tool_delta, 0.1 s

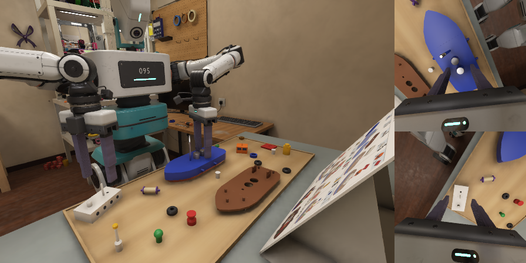R -260 242 448, 0 100 0, 95 0 -32, 70. L 13 276 667, 0 100 0, -44 0 90, 63. Base. Camera 1161, -1 29 96, 100 3 0

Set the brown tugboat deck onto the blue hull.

R500500500 L500500500500500500540 B500500500
